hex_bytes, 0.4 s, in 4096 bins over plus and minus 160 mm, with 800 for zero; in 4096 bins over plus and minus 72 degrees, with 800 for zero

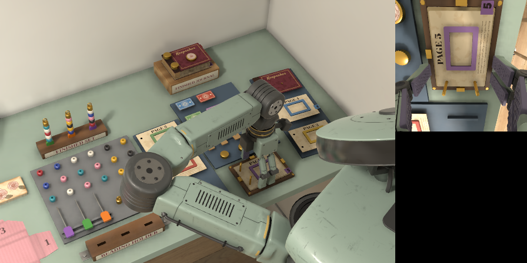R 170 1296 1051, 0 100 0, 48 0 -88, 89. Base. Camera 1328, 1 74 67, 100 -2 0

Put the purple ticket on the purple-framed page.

8305C0615801801806987800800800
